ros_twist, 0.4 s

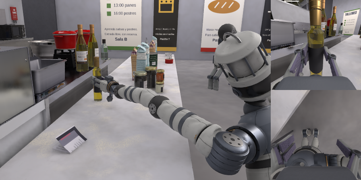R 301 -89 155, -3 0 -100, 0 -100 0, 120. L 862 211 124, 100 -1 6, -1 -100 0, 45. Camera -243 794 420, 77 -58 -28, -60 -80 0

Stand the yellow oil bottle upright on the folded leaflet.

right_twist: {linear: {x: 0.000, y: 0.000, z: 0.000}, angular: {x: 0.00, y: 0.00, z: 0.00}}
right_gripper: {position: 0.120}
left_twist: {linear: {x: -0.086, y: 0.002, z: 0.066}, angular: {x: 0.00, y: 0.00, z: 0.00}}
left_gripper: {position: 0.035}
